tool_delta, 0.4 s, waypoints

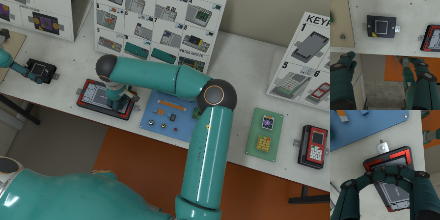R -153 921 359, 1 100 1, -55 1 -83, 0, tips 0 -9 130, 12 9 131, -12 5 130. L -472 804 399, 1 100 0, 96 -1 -29, 126, tips 0 75 145, 12 -74 147, -12 -74 147. Base. Camera 1794, -1 94 33, 100 1 0

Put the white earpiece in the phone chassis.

R498501501500500500501t500502498i500496498m500500500 L500500500 B500500500
